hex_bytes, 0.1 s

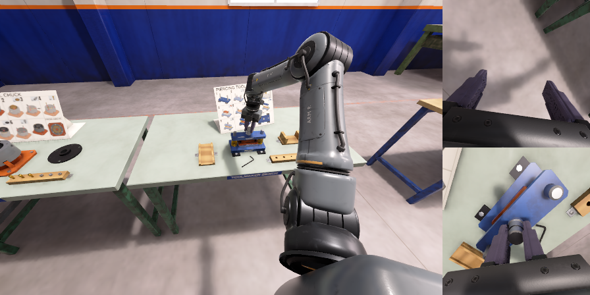R 156 491 673, 0 100 0, 87 0 -50, 24. L -356 762 -76, -15 94 30, 61 -16 78, 94. Base. Head -73 43. Camera 1507, 0 68 73, 100 0 0

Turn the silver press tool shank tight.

7FD8048018007FCAABFF5800800800800800800000800800800800800
